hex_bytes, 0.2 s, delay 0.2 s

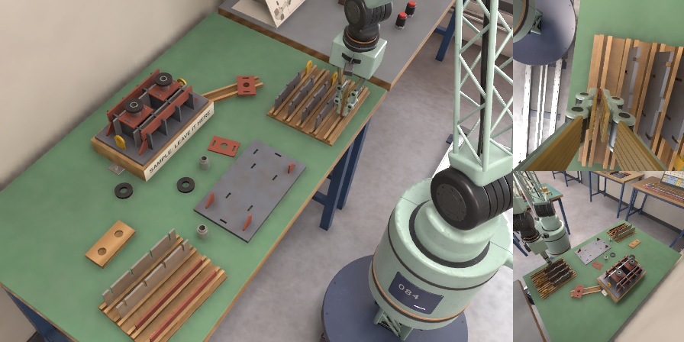R 290 1115 1083, 0 100 0, -85 0 53, 4. Base. Camera 2001, 3 80 60, 100 -3 0

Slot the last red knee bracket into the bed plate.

9328B770F7E87F5821FFF800800800
